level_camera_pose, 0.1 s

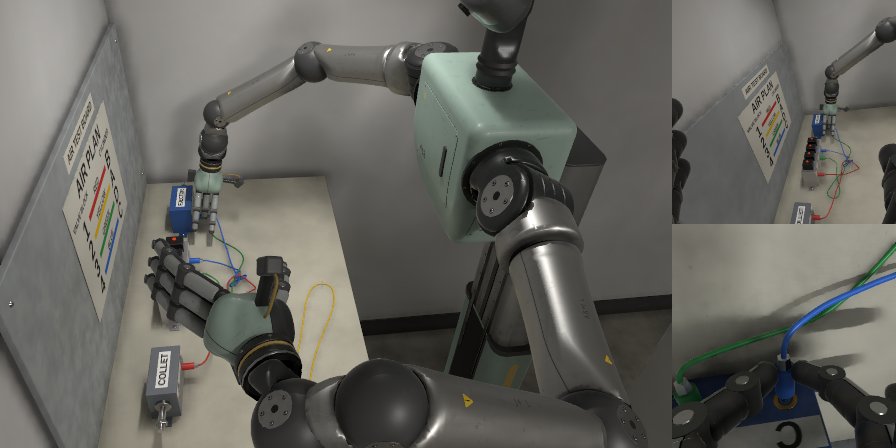R -330 1007 1270, -18 98 -12, 14 -10 -98, 8, tips 0 -13 144, 23 88 140, 0 12 146, -23 79 145. L -110 455 469, -42 10 90, 87 34 36, 126, tips 0 76 145, 23 -74 147, 0 -74 147, -23 -74 147. Base. Camera 1939, 3 63 78, 100 -5 0
R417752568482598488514490402008t500500500i500500500m500500500r500500500 L473614367458510590587534536126t500500500i500500500m500500500r500500500 B500500500

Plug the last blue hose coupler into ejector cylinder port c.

R417752568482598488514490402006t500499500i500501499m500501500
